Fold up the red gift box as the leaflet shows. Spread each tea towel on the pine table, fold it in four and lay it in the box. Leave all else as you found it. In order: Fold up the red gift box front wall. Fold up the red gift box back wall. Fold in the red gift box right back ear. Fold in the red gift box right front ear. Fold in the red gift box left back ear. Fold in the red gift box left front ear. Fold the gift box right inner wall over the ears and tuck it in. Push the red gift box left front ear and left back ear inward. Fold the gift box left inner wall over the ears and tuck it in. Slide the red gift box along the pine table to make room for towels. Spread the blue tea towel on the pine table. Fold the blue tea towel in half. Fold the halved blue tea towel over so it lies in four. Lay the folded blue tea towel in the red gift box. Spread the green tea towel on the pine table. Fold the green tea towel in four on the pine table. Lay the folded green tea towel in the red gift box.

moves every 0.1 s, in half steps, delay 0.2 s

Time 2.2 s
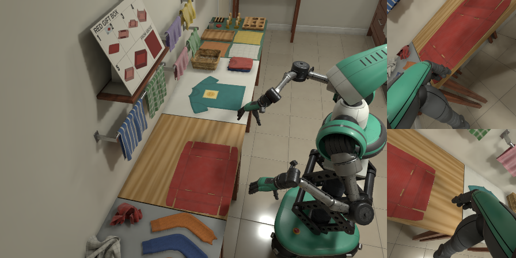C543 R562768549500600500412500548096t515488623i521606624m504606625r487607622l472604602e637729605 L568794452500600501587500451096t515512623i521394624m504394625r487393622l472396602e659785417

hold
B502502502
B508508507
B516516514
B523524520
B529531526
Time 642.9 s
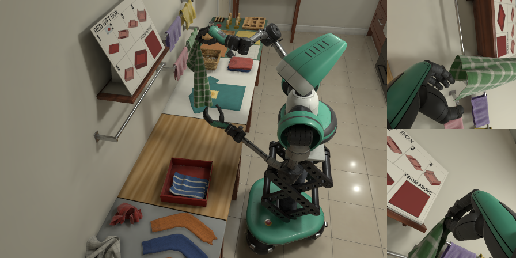C543 R499661578420547537457412520000t517547621i521559626m505553624r488551622l472552609e594682626 L512756571474441577595500532047t515484624i521422625m504422625r488422621l472419609e607804488

L492478522e486496522
L496486515e490498515
L498494509e496500507
Le499500504
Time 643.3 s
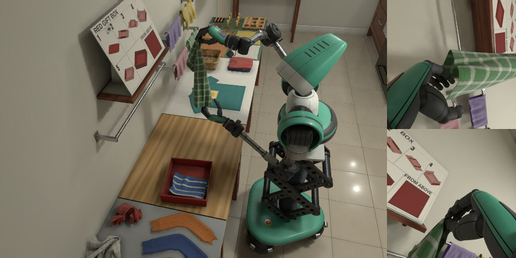C543 R499661578420547537457412520000t517547621i521559626m505553624r488551622l472552609e594682625 L510752576474441577595500532047t515484624i521422625m504422625r488422621l472419609e604803493

hold
hold
L498498499t500495500i500505500m500505500r500505500l500506500
L497498500e491500495
Lt500495500i500505500m500505500r500505500l500506500e488500493
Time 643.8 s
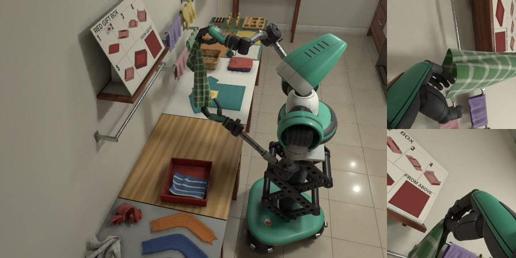C543 R499661578420547537457412520000t517547621i521559626m505553624r488551622l472552609e594682625 L510751576474441577595500532045t515483624i521423625m504423625r488423622l472420609e604803493

L496500502t500496500i500505500m500505500r500505500l500506500
Lt500496500i500505500m500505500r500505500l500506500e488500495
L496500502t500496500i500505500m500505500r500505500l500505500
L497500500t500496500i500505500m500505500r500505500l500505500
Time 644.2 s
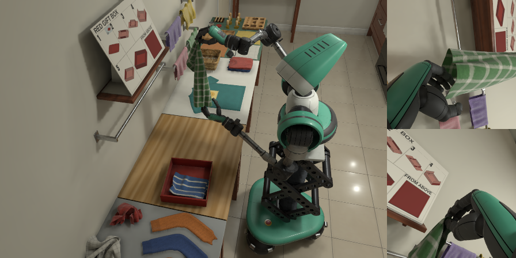C543 R499661578420547537457412520000t517547621i521559626m505553624r488551622l472552609e594682626 L509751577474441577595500532033t515478624i521430625m504430625r488430622l472429609e601803492

Lt500496500i500505500m500505500r500505500l500505500
Lt500496500i500505500m500505500r500505500l500505500
Lt500496500i500505500m500505500r500505500l500505500
Lt500495500i500505500m500505500r500505500l500505500
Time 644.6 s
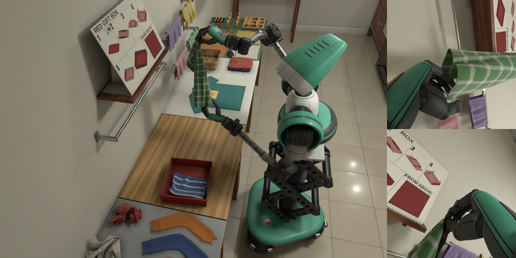C543 R499661578420547537457412520000t517547621i521559626m505553624r488551622l472552609e594682626 L509751577474441577595500532022t515473624i521436625m504436625r488436622l472435609e600803492

Lt500495500i500505500m500505500r500505500l500505500
Lt500495500i500505500m500505500r500505500l500505500
Lt500495500i500505500m500505500r500505500l500505500
Lt500495500i500505500m500505500r500505500l500505500
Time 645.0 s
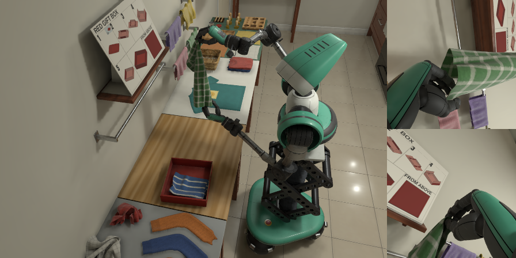C543 R499661578420547537457412520000t517547621i521559626m505553624r488551622l472552609e594682626 L509751577474441577595500532010t515468624i521442625m504442625r488442622l472441609e600803492

Lt499495500i500506500m500505500r500505500l500505500
Lt499495500m500504500r500504500l500503500
Lt500495500i500504500m500503500r500503500l500502500
Lt500494500i500506499m500505500r500505500l500504500
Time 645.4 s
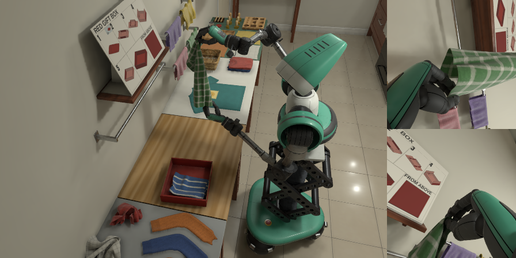C543 R499661578420547537457412520000t517547621i521559626m505553624r488551622l472552609e594682626 L509751577474441577595500532000t515462625i521448626m504448626r488448622l472447609e600803492

Lt500493499
Lt500493499i500504499m500502499
Lt502479492i499512495m500505496
Lt505464482i498521491m501510494r500501500
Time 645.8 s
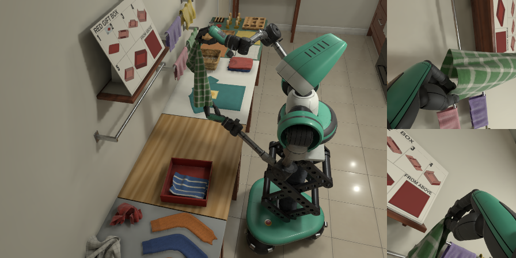C543 R499661578420547537457412520000t517547621i521559626m505553624r488551622l472552609e594682626 L509751577474441577595500532000t514462626i521448626m504450627r488452622l472450609e600803492

Lt507455472i496527486m501514492
hold
hold
hold
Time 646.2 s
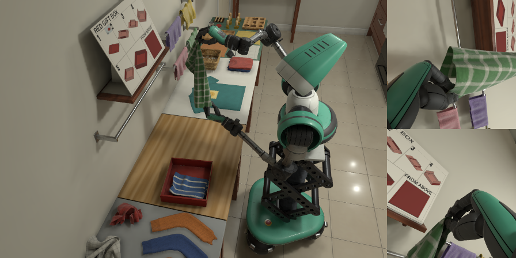C543 R499661578420547537457412520000t517547621i521559626m505553624r488551622l472552609e594682626 L509751577474441577595500532000t515458625i522450625m505450626r488453622l472451609e600803492

Lt507457473
hold
hold
hold
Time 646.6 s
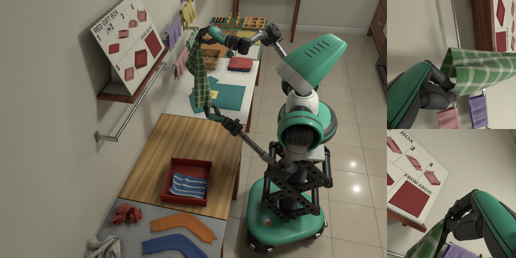C543 R499661578420547537457412520000t517547621i521559626m505553624r488551622l472552609e594682626 L509751577474441577595500532000t515458625i522450626m506450626r488453622l472451609e600803492

hold
hold
hold
hold
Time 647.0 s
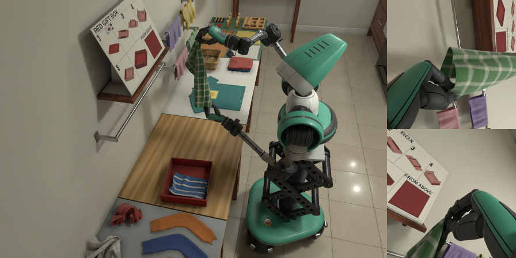C543 R499661578420547537457412520000t517547621i521559626m505553624r488551622l472552609e594682626 L509751577474441577595500532000t515458625i522450626m506450626r488453622l472451609e600803492

hold
hold
hold
R503508515500498500500 L498498493495500506500
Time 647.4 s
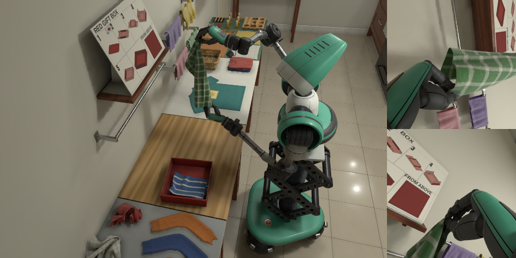C543 R499661578420547537457412520000t517547621i521559626m505553624r488551622l472552609e594682626 L509751577474441577595500532000t515458625i522450626m506450626r488453622l472451609e600803492

R504516532500496500500 L494494485488502511500
R504524548500492500500 L491492477483504514500
R506530555500490497500 L490488471480506517500
R505540559500490497500 L489484467476506522500
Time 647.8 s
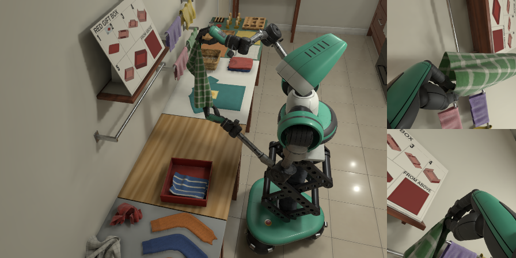C543 R499664584419547535457412519000t517547621i521559626m505553624r488551622l472552609e597685632 L508751574479446581595508530000t515458625i522450626m506450626r488453622l472451609e597803486

R504544561498490499500 L487482466475506523500
R499548560498490496500 L487480466475506523500
R496550557498488496500e539542546 L487478466475506523500
R495554556498488496500e540542542 L487476466474504525500
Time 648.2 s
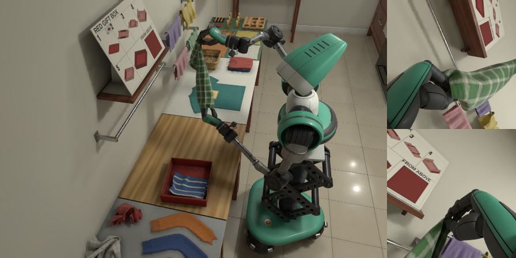C543 R500673596418549529454413516000t517547621i521559626m505553624r488551622l472552609e604695644 L506748568490459591593528523000t515458625i522450626m506450626r488453622l472451609e586801471

R493558555498488493500e539544538 L487472466472502524500
R490562549498488493500e533544533 L486468467472500524500
R487564544498488493500e529542527 L486466470472498524500
R485564537498486493500e524536521 L485464471472498524500
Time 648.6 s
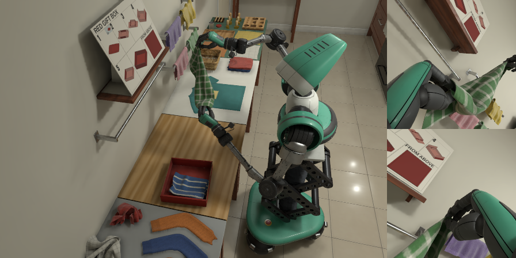C543 R498685607417552521449415513000t517547621i521559626m505553624r488551622l472552609e611704652 L504743561497477597587547514000t515457624i522450626m506450626r488453622l472451609e575793456

R483568530498486490500e521534518 L486464473474500522500
R482568524499488492500e514526512 L487458476474498522500
R482572521499488492500 L488460477474494522500
R480572520498488490500 L490458481471494522500
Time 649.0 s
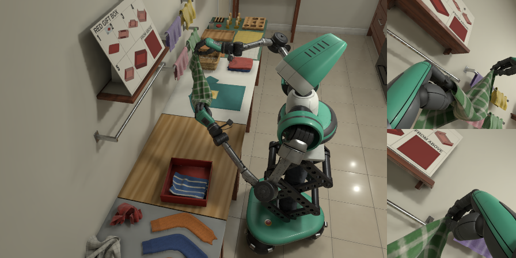C543 R494700614419557513443418508000t517547621i521559626m505553624r488551622l472552609e615711655 L501736555498496600578563504000t514457624i522450626m506450626r488453622l472451609e566781444

R480572517498488490500 L490456484471494522500
R481572513498488490500 L490456487474494522500
R482572509499486492500 L491456489474492522500
R482572503499486492500 L492454494472490521500
